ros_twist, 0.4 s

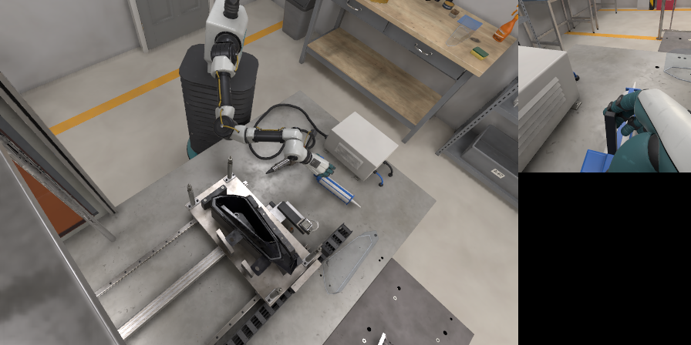R 576 -502 136, 36 57 -74, 85 -52 1, 89, tips 15 -8 124, 21 100 125, 4 92 125, -13 88 121, -27 94 107. Base. Camera 272 -1245 1182, 2 51 -86, 98 16 11

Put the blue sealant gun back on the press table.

twist: {linear: {x: 0.000, y: 0.000, z: 0.000}, angular: {x: 0.00, y: 0.00, z: 0.00}}
gripper: {position: 0.054}
thumb: {thumb_x: 0.003, thumb_y: 0.070, thumb_z: 0.008}
index: {index_x: -0.002, index_y: -0.036, index_z: 0.005}
middle: {middle_x: 0.000, middle_y: -0.010, middle_z: 0.000}
ring: {ring_x: 0.000, ring_y: 0.010, ring_z: 0.000}
little: {little_x: 0.000, little_y: -0.002, little_z: 0.002}
cmd_vel: {linear: {x: 0.000, y: 0.000}, angular: {z: 0.000}}
